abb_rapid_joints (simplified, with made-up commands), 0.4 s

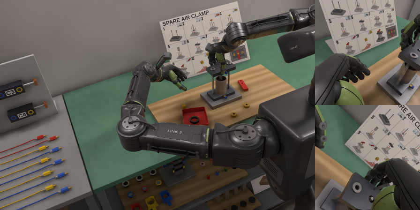R joints 112 15 -97 93 74 -80 79, 524 16 177, 1 -3 -100, 100 3 1, 52, tips 15 13 124, 21 80 126, 4 80 126, -13 80 122, -28 74 109. L joints 91 56 -87 86 126 -53 9, 537 169 152, -27 -60 -75, -91 41 0, 63, tips 15 -8 124, 21 -86 126, 4 -86 125, -13 -86 122, -27 -87 109. Torso joints 366. Base. Camera -442 588 910, 75 -22 -63, -38 -92 -12
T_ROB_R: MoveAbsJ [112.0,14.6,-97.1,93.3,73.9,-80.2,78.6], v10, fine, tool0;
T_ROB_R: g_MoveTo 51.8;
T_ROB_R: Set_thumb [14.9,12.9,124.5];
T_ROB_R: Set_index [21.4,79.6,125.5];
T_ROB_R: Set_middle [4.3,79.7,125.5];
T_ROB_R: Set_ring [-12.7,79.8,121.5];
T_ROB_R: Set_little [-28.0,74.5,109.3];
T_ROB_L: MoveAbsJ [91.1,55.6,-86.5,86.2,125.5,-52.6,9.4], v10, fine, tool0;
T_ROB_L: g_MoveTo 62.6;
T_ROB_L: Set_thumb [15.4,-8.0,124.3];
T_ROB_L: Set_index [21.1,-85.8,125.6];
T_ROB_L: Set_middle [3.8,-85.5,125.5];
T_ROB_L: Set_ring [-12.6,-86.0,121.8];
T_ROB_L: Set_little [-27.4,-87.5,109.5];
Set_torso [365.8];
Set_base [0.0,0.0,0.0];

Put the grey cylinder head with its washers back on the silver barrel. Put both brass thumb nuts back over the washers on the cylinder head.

T_ROB_R: MoveAbsJ [111.1,14.5,-97.6,93.8,73.0,-79.9,79.4], v30, fine, tool0;
T_ROB_R: g_MoveTo 37.0;
T_ROB_R: Set_thumb [17.4,50.9,114.5];
T_ROB_R: Set_index [20.0,58.2,121.5];
T_ROB_R: Set_middle [3.9,67.2,123.3];
T_ROB_R: Set_ring [-12.0,75.0,120.9];
T_ROB_R: Set_little [-27.9,74.3,109.3];
T_ROB_L: g_MoveTo 62.9;
T_ROB_L: Set_thumb [15.4,-8.1,124.3];
T_ROB_L: Set_index [20.8,-86.0,125.6];
T_ROB_L: Set_middle [3.8,-85.4,125.5];
T_ROB_L: Set_ring [-12.5,-86.6,121.6];
T_ROB_L: Set_little [-27.3,-87.5,109.5];
Set_base [0.1,0.1,0.0];
